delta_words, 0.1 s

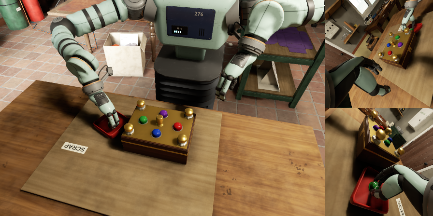R -177 526 469, 0 100 0, 57 0 -82, 17, tips 13 24 104, 21 54 105, 5 54 105. L 171 384 451, 0 100 0, 64 0 77, 42, tips 13 -12 104, 21 -66 105, 5 -66 105. Base. Camera 558, -1 70 71, 100 2 0

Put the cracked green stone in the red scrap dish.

R right 0 open 1t500499500i500501500m500501500 L right 0 open 1t500500500i500500500m500500500 B500500500
